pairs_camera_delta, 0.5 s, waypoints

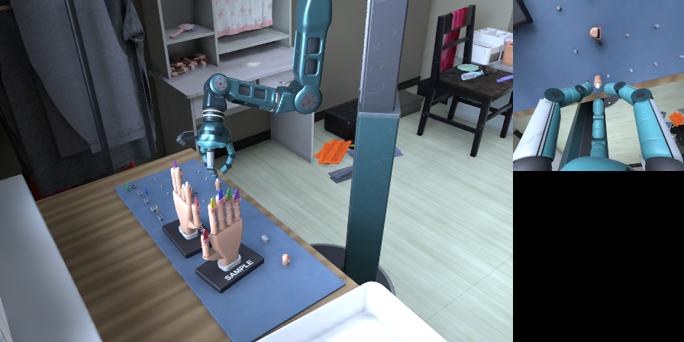R -116 -2 1339, 3 85 53, 19 -53 83, 21, tips 0 -19 153, 16 9 152, -16 9 152. Base. Camera 783, -4 -85 -53

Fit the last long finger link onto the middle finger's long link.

position x=+0 y=+22 z=+12 rotation rx=-0.1 ry=+0.7 rz=-0.1 grip=-1 thumb thumb_x=+0 thumb_y=+0 thumb_z=+0 index index_x=+0 index_y=+0 index_z=+0 middle middle_x=+0 middle_y=+0 middle_z=+0 | base forward=+0 left=+0 turn_left=+0.0
